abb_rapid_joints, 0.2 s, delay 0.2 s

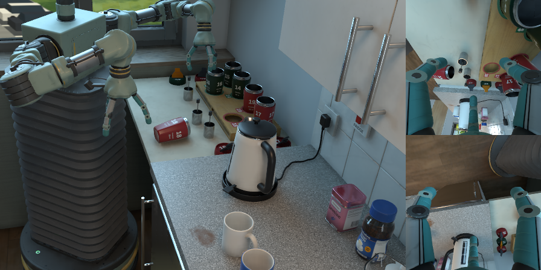R joints 106 55 -83 108 -125 136 95, 439 -298 1124, 0 0 -100, 0 100 0, 142, tips 0 -82 147, 71 41 147, -71 41 147. L joints 87 77 -71 113 -111 104 79, 433 364 1059, 19 -27 -94, 31 93 -21, 108, tips 0 62 147, 53 -31 147, -54 -31 147. Torso joints 381. Base. Camera 1125 -1365 1827, -31 80 -51, 91 40 6
T_ROB_R: MoveAbsJ [106.4,55.4,-82.7,107.9,-125.0,135.6,94.7], vmax, fine, tool0;
T_ROB_R: g_MoveTo 142.1;
T_ROB_R: Set_thumb [0.0,-81.8,146.7];
T_ROB_R: Set_index [70.7,40.8,146.7];
T_ROB_R: Set_middle [-70.7,40.8,146.7];
T_ROB_L: MoveAbsJ [87.1,76.8,-71.2,113.4,-111.1,104.0,78.5], vmax, fine, tool0;
T_ROB_L: g_MoveTo 108.1;
T_ROB_L: Set_thumb [0.0,61.9,147.1];
T_ROB_L: Set_index [53.5,-30.9,146.9];
T_ROB_L: Set_middle [-54.2,-31.1,147.0];
Set_torso [380.9];
Set_base [0.0,0.0,0.0];

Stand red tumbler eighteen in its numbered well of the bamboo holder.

T_ROB_R: MoveAbsJ [106.4,55.5,-82.6,108.1,-124.9,135.6,94.8], vmax, fine, tool0;
T_ROB_L: MoveAbsJ [87.2,55.1,-70.6,110.4,-111.4,113.2,111.2], vmax, fine, tool0;
T_ROB_L: g_MoveTo 108.2;
T_ROB_L: Set_thumb [0.0,62.1,147.1];
T_ROB_L: Set_index [53.7,-31.1,146.8];
T_ROB_L: Set_middle [-54.5,-31.2,146.9];
Set_base [0.0,-0.1,0.0];
